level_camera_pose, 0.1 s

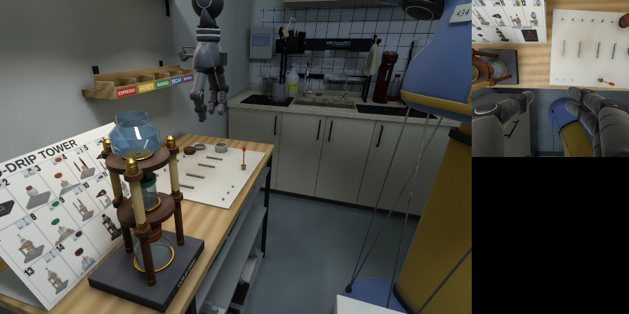R -72 168 703, -2 100 0, 36 0 93, 60, tips 0 -42 176, 15 41 178, -15 41 178. Base. Camera 492, 0 40 91, 100 -1 0
R482542426498600500536500593060t500500500i500500500m500500500 B500500500

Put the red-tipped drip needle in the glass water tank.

R487547437499600501536500593061
